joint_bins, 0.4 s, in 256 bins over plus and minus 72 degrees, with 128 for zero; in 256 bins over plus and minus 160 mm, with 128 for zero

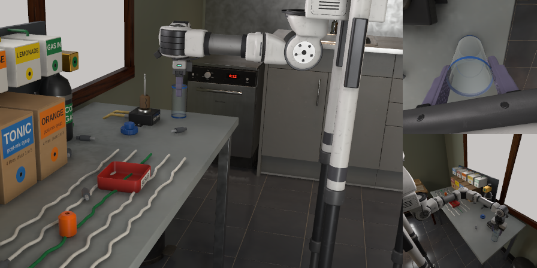R joints -7 90 92 93 90 89 85, 661 -348 98, 0 0 -100, 15 -99 0, 55. Torso joints 629. Base. Camera 270 1542 547, 15 -94 -30, -98 -17 4

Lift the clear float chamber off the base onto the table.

128 128 128 128 128 128 128 181 128 128 128 128
